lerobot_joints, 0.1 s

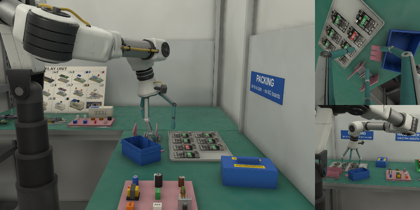R joints 65 45 -79 104 -115 72 48, 515 -92 875, 22 17 -96, -95 -17 -25, 91, tips 0 -52 200, 45 26 200, -45 26 199. Torso joints 428. Camera 522 -1037 1162, -1 98 -20, 100 1 0
{"j1.pos": 64.8, "j2.pos": 45.4, "j3.pos": -79.4, "j4.pos": 104.0, "j5.pos": -115.2, "j6.pos": 71.8, "j7.pos": 47.6, "grip.pos": 52, "thumb_x.pos": 0.0, "thumb_y.pos": -51.9, "thumb_z.pos": 199.7, "index_x.pos": 45.1, "index_y.pos": 25.8, "index_z.pos": 199.6, "middle_x.pos": -45.2, "middle_y.pos": 25.8, "middle_z.pos": 199.5, "t1.pos": 427.8}

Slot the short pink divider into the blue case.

{"j1.pos": 65.0, "j2.pos": 45.0, "j3.pos": -82.6, "j4.pos": 103.8, "j5.pos": -117.9, "j6.pos": 66.9, "j7.pos": 32.9, "grip.pos": 52, "thumb_x.pos": 0.0, "thumb_y.pos": -51.5, "thumb_z.pos": 199.7, "index_x.pos": 44.4, "index_y.pos": 25.5, "index_z.pos": 199.6, "middle_x.pos": -44.5, "middle_y.pos": 25.5, "middle_z.pos": 199.6, "t1.pos": 427.7}
